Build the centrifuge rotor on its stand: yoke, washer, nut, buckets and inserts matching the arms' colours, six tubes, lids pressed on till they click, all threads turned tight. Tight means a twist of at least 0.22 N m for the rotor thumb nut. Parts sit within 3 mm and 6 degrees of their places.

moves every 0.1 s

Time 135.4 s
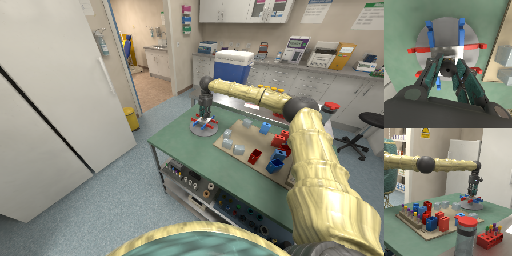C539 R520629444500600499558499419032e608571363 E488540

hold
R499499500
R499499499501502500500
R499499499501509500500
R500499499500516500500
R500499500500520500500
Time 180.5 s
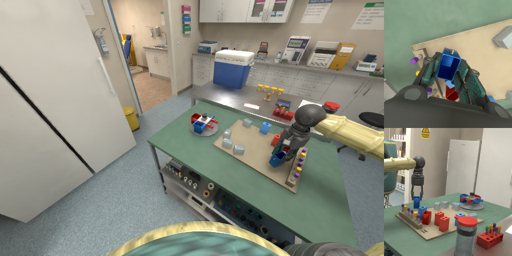C539 R607623351500600500470499595040e681580257 E488540

R491457512499503500500
R488462516500504499500
R485472520500505499500
R482484524500505500500
R479493530500506500500
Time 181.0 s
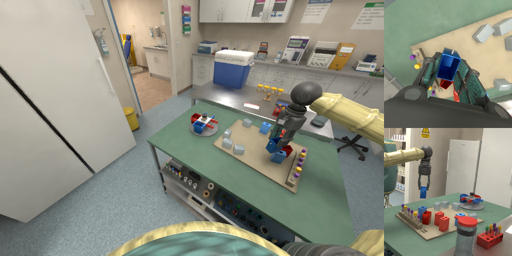C539 R600608361500600500478500598040e679578273 E488540

R476498534501508500500
R472500538501509500500
R470500542501510500500
R468499545501511500500
R467500546501511500500e476496553
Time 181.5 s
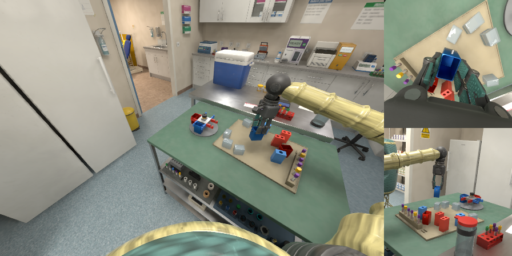C539 R584608383500600500496500600040e670573299 E488540

R467500546501511500500
R467501546501511500500
R467499546501511500500
R467499546501510500500
R467499546501510500500
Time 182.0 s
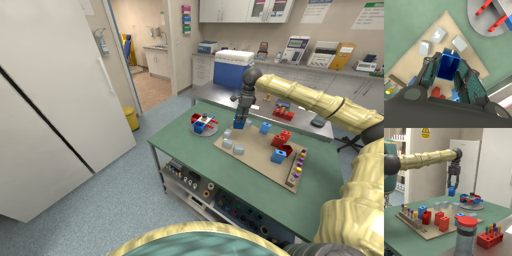C539 R567608408500600499516501599040e655570325 E488540

R468500546501511500500e465497541
R468500546501511500500e464499539
R468500546501511499500e461497538
R467499546502511499500e460497536
R467499546502511500500
